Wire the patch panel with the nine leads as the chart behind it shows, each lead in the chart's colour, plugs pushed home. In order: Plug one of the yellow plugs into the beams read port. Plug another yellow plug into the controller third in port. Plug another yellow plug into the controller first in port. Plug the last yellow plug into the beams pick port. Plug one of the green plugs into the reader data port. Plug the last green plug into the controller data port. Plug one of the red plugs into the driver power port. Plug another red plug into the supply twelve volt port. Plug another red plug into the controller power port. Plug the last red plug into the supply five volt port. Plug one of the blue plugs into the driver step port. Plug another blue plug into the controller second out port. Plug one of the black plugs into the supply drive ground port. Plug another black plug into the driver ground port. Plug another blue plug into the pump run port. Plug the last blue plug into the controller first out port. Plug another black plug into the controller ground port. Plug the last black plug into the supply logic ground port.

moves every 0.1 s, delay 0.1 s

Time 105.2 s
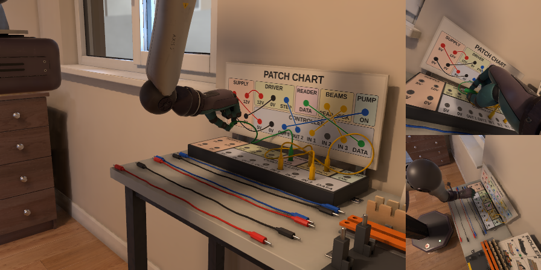C515 R517556485548578540568437539001t516536624i516557626m507545563r490543556l478542551e493452426

R526481478485513489500e492482505
R527481478484512491500t502510497i502489496
R528481477483512492500t502506499i501493498
R529482476482511493500t501505499m500499502r500500501l500499501
R529483476481510494500r500500502l501499502
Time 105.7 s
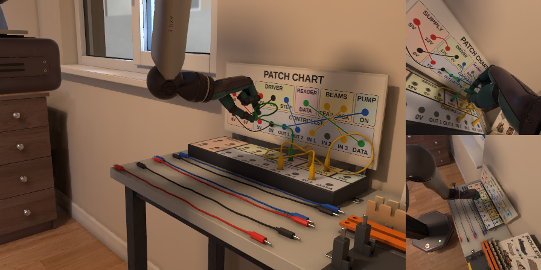C515 R531547473567574508565437542002t517535625i516557626m507545563r490543556l478542551e487441429

R530485476480508496500t501508497i501492497
R530486475479507498500t501506498i501494498m500500502
R529489475478505499500r500499501e490484502
R528491475478503501500t501507498i501493498
R528495475478500502500t501506498i501494498
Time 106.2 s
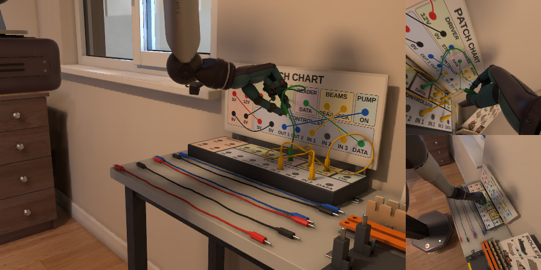C515 R544541462570569481567447552001t517535625i516557626m507544566r490542558l479541553e483435431

R527498475478498504500
R524503475479495505500t501506499
R522507476480493506500t501507499i501493498
R520514476481491507500t501509498i501492497m500500499r500501500
R518519477482489508500t501510497i501491497m500500498r500501499l500500499
